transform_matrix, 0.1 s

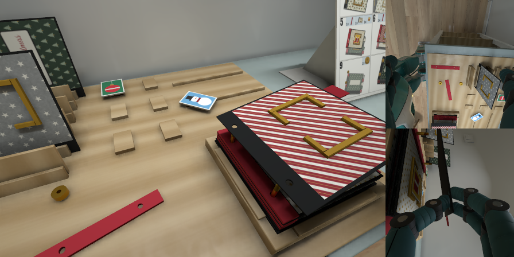R 227 -291 106, 72 69 10, -14 1 99, 0, tips 0 -6 145, 12 7 146, -12 7 147. L 289 343 354, 1 0 -100, 100 0 1, 126, tips 0 75 145, 12 -74 147, -12 -74 147. Base. Head -22 42. Camera 186 -31 246, 69 -28 -67, -37 -93 0
right matrix: -0.682 -0.143 0.717 0.227 0.723 0.007 0.690 -0.291 -0.104 0.990 0.099 0.106; gripper: 0.000; thumb: 0.000 -0.006 0.145; index: 0.012 0.007 0.146; middle: -0.012 0.007 0.147
left matrix: -0.004 1.000 0.008 0.289 1.000 0.004 0.002 0.343 0.002 0.008 -1.000 0.354; gripper: 0.126; thumb: 0.000 0.075 0.145; index: 0.012 -0.074 0.147; middle: -0.012 -0.074 0.147
base: 0.000 0.000 0.000
head: -0.384 0.734

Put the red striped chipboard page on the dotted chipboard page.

right matrix: -0.670 -0.142 0.729 0.227 0.735 0.014 0.678 -0.291 -0.106 0.990 0.095 0.104; thumb: 0.000 0.013 0.134; index: 0.012 -0.008 0.138; middle: -0.012 -0.010 0.138
head: -0.382 0.733
